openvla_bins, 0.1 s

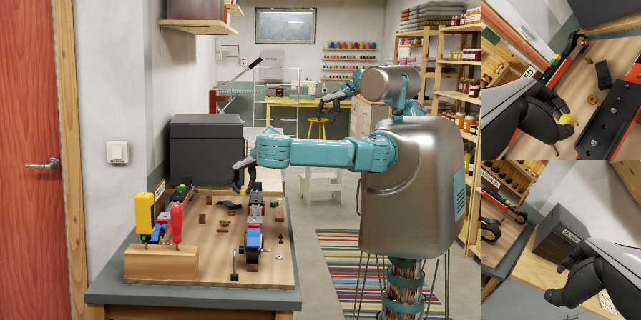R 361 -173 2147, -18 95 26, -93 -25 26, 21, tips 15 22 125, 15 72 126, 6 44 74. L 11 105 1787, -1 98 22, 93 9 -36, 16, tips 15 -30 124, 24 -61 125, 6 -62 125. Base. Camera 1495, 1 -98 -21

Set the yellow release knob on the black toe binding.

128 128 128 128 128 128 57 128 128 128 128 128 128 128 128 128 134 124 140 128 134 129 5 128 128 128 128 128 128 128 128 128 128 128 128
